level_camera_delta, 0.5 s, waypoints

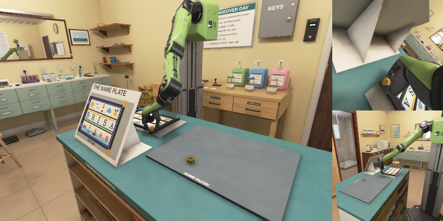R -79 333 747, 2 99 10, -97 0 25, 11, tips 13 29 124, 16 65 125, 6 43 65, -10 42 57. Base. Camera 367, -1 32 95, 100 3 0

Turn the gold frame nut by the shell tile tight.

R502500504465571519489t504513497i501490498m500501499r500500500 B500500499
